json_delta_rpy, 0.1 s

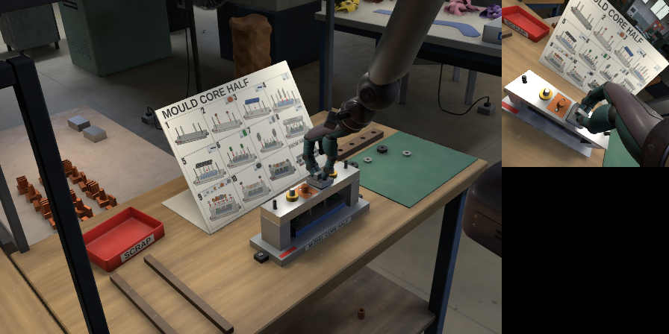R 554 87 129, -3 5 -100, 97 26 -1, 8, tips 15 35 124, 23 59 125, 6 58 126, -10 43 55, -22 42 51. Base. Camera -211 664 702, 76 -41 -50, -50 -87 -6

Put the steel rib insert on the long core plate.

{"arm": {"position": {"x": -0.7, "y": 0.2, "z": -1.8}, "rotation": {"roll": -0.2, "pitch": -0.4, "yaw": 0.0}, "grip": 0.00}}
